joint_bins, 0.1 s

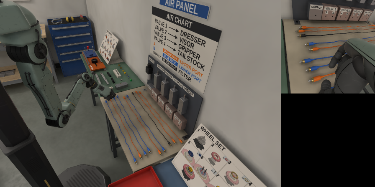R joints -28 -4 111 -37 -90 95, 518 98 50, 30 17 -94, 41 -91 -3, 20, tips 22 29 129, 23 83 130, 8 52 90, -13 48 80. Torso joints 744. Base. Camera -123 -789 889, 61 52 -60, 65 -76 1

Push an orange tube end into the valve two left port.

127 126 125 125 133 136 44 128 128 128 128 128 128 128 128 128 128 128 128 128 128 128 128
